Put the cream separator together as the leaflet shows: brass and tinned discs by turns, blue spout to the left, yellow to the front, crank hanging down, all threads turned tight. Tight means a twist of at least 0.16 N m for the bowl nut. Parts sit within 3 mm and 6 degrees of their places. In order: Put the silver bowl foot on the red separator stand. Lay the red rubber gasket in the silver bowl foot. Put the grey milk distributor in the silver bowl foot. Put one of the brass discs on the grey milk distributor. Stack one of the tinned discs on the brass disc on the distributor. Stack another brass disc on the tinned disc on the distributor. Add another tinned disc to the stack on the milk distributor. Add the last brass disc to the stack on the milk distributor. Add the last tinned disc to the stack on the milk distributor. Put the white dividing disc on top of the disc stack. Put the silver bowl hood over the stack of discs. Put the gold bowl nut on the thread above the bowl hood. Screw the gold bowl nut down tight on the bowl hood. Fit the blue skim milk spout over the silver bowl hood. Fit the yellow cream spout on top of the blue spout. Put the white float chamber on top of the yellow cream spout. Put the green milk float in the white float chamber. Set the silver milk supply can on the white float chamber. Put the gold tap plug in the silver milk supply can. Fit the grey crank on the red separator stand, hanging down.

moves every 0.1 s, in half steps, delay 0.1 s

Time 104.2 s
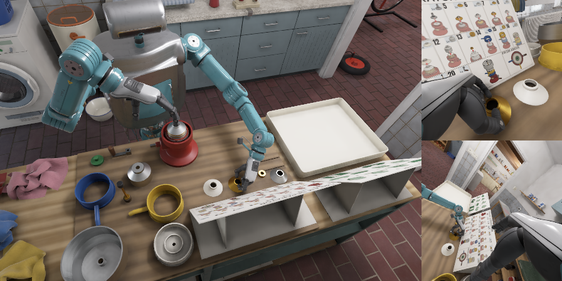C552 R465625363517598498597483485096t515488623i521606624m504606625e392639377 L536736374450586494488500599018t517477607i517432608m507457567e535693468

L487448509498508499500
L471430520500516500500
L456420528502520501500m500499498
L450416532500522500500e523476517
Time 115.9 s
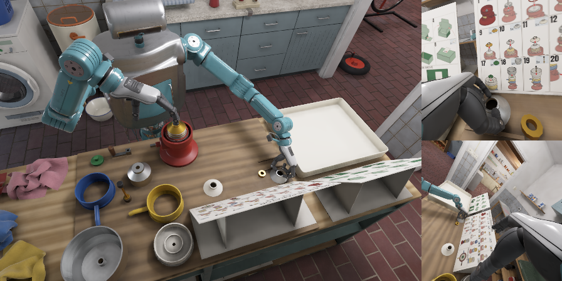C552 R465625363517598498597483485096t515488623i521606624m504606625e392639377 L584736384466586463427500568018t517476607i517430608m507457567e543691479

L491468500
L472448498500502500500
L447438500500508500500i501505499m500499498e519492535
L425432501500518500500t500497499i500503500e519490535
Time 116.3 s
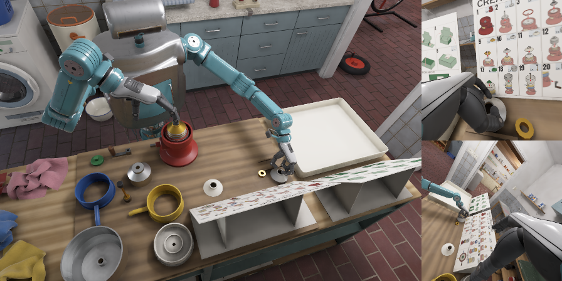C552 R465625363517598498597483485096t515488623i521606624m504606625e392639377 L580728384465587464428500569010t517472605i518437605m507456564e545690482

L416430505500528500500t500497500i500502500m500499499e516486527
L413426508500534500500t500500502i500502502m500501511
L417430513501534503500t500498502i500502502
L447456509501522503500t500497501i500503502
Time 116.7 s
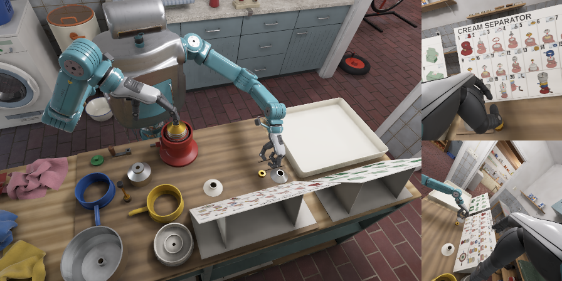C552 R465625363517598498597483485096t515488623i521606624m504606625e392638377 L562714386460587471442501582006t517469606i518439607m507457569e548688488

L481482502t500496500i500504500
Lt501496500i501505500
Li501505500
L500500500500500500500t500497500i500505500
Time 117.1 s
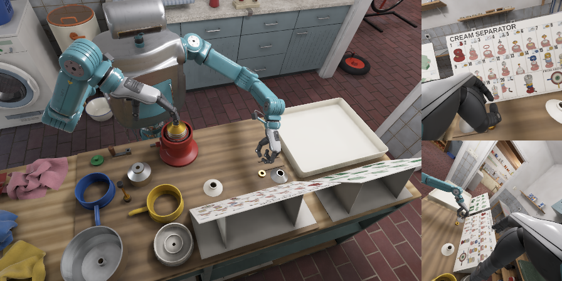C552 R465625363517598498597483485096t515488623i521606624m504606625e392639377 L558710387457587474448500585000t518465607i519444608m507457574e549687489

Li500505500
L500498500t500497500
L500484500t500497500
L502464501t500499500i499496500
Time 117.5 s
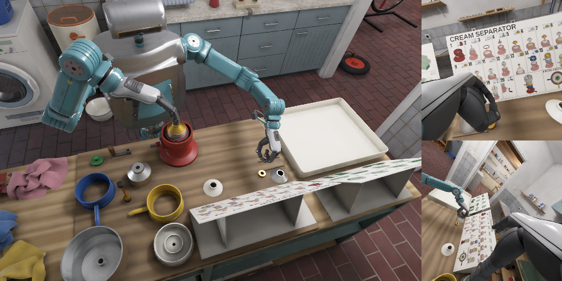C552 R465625363517598498597483485096t515488623i521606624m504606625e392639377 L558710387457587474448500585000t518462607i519449608m507457574e549687489

L520462500500496500500t500506499i499490499
L541476501500490500500t500511500i498485499
L563506498500484500500t499516500i498483500
L575534495500482500500t499514501i498485500
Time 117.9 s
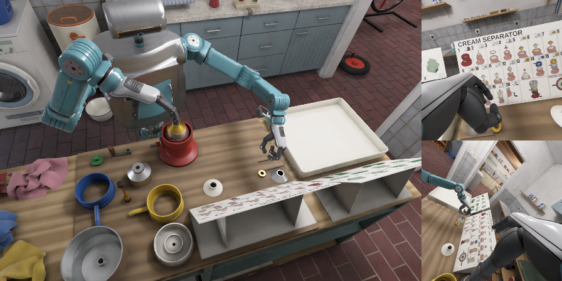C552 R465625363517598498597483485096t515488623i521606624m504606625e392638377 L564704387459587472444500583007t518469606i518436607m507457574e550683487

L576560493500482500500t499510501
L569576494498480499500t499505500
L555580495498480499500
L544578496501482498500
